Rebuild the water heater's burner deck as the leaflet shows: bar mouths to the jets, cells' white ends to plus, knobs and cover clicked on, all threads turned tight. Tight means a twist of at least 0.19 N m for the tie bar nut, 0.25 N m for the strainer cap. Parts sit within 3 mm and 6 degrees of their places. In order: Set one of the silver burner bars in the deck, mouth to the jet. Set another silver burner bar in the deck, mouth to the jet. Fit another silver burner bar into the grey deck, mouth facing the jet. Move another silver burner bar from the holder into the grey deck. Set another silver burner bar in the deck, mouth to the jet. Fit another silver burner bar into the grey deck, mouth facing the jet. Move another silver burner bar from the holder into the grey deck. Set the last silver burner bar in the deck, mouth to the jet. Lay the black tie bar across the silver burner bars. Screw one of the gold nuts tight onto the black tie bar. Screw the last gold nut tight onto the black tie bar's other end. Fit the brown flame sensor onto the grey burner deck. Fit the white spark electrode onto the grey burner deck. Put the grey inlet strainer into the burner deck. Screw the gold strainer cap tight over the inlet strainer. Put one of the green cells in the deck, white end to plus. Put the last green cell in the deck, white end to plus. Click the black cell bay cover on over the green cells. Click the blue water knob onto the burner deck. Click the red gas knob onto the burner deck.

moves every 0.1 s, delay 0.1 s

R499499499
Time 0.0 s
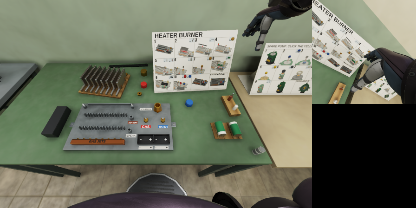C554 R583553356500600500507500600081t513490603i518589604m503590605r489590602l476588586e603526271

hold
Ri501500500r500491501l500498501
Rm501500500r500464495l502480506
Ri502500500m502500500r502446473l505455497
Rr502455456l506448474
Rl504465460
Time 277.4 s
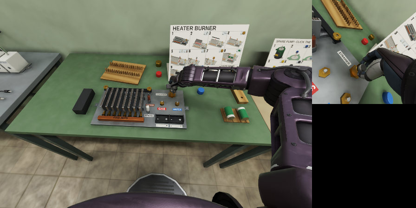C554 R523620361498600501479498598029t513522604i519563606m503562604r491534556l482533550e580554299

Rt500489500m502506501
hold
hold
hold
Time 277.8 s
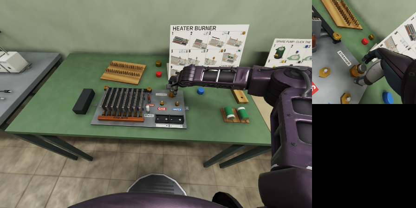C554 R523620361498600501479498598053t513507604i519572606m505572605r491534556l482533550e580554299

hold
R499496499
R499490499
R499482496
R499475490e506484496
R498473483e510481493
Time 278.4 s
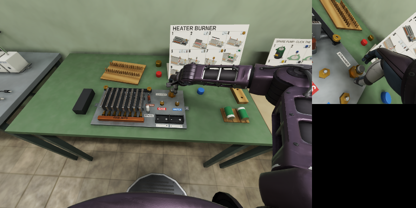C554 R523616360498600501479498598053t513507604i519572605m505572605r491534556l482533550e582550299

R498477477e512483491
R498483477
R498489482
R498493490
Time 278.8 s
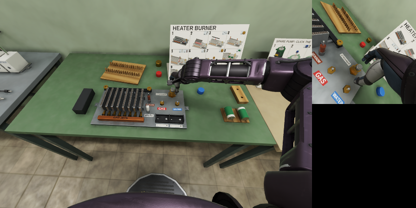C554 R522607352497600502479498598053t513507604i519572605m505572605r491534556l482533550e585545296

hold
hold
hold
B502501500
R499499499 B510506501
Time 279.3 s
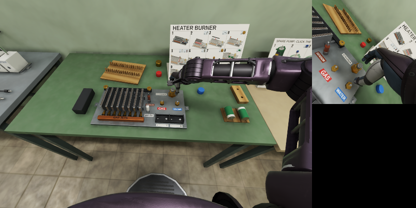C554 R522606351497600501479498598053t513507604i519572605m505572605r491534556l482533550e586545296

B523513501
B535521501
B545526502
B551530503
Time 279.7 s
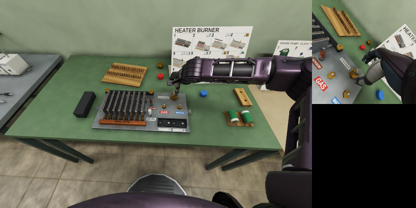C554 R522606351497600501479498598053t513507604i519572605m505572605r491534556l482533550e583545300

B555532503
B553531502
B549528502
B542524501
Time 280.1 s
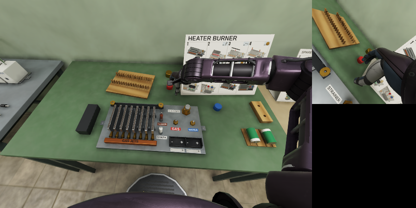C554 R522606351498600501479499598053t513507604i519572605m505572605r491534556l482533550e585544298

B531518501
B518511501
hold
hold
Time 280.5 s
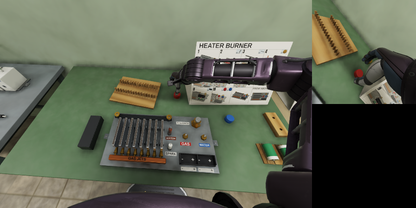C554 R522606350498600501479499598053t513507604i519572605m505572605r491534556l482533550e587544294

hold
hold
hold
hold
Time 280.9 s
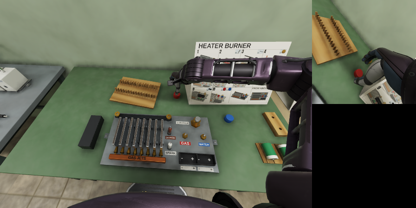C554 R522606351497600501479498598053t513507604i519572605m505572605r491534556l482533550e586545296

hold
hold
R498501503500502500500
R496503509500505500500
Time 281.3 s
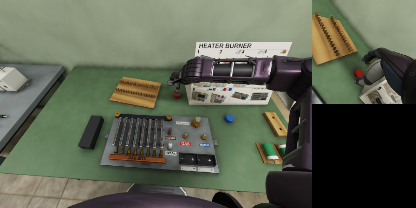C554 R522606351497600501479498598053t513507604i519572605m505572605r491534556l482533550e585545296

R494506518500510500500
R493508526500514499500
R493510533500517499500i501500500
R494511537500519499500
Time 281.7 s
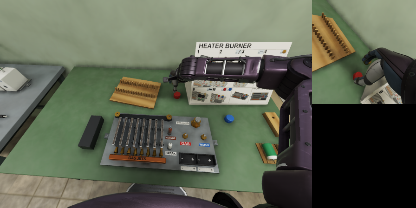C554 R520609359498600501493499600053t513507604i519572605m505572605r491534556l482533550e577547301

R497512537500521500500e465510517
R501512537500521499500e466510514
R508512535500521499500e468510512
R514512533500521499500
